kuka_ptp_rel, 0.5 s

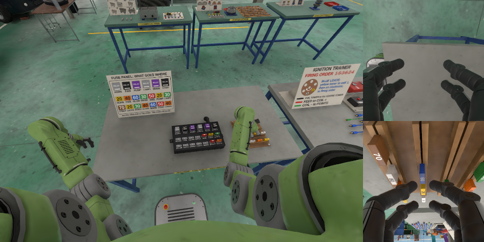R joints 25 9 9 84 116 104 121, 465 -517 68, 0 -58 -82, 100 0 0, 17, tips 18 -16 146, 18 17 146, -18 16 146, -18 -16 146. L joints 38 -14 73 46 132 131 -86, 416 462 130, 0 0 -100, 100 1 0, 60, tips 19 38 147, 18 -38 147, -18 -37 147, -18 38 146. Torso joints 825. Base. Head -7 56. Camera 104 -8 810, 55 -7 -83, -12 -99 0

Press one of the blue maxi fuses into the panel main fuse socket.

R: PTP_REL {A1 -0.06, A2 0.62, A3 -1.68, A4 -2.04, A5 1.44, A6 -3.53, A7 3.31}
R: GRIP(1.6)
R: SET_thumb({thumb_x 0.0, thumb_y 7.7, thumb_z 0.2})
R: SET_index({index_x 0.0, index_y -8.2, index_z 0.1})
R: SET_middle({middle_x 0.0, middle_y -7.2, middle_z 0.1})
R: SET_ring({ring_x 0.0, ring_y 6.5, ring_z 0.0})
L: GRIP(59.9)
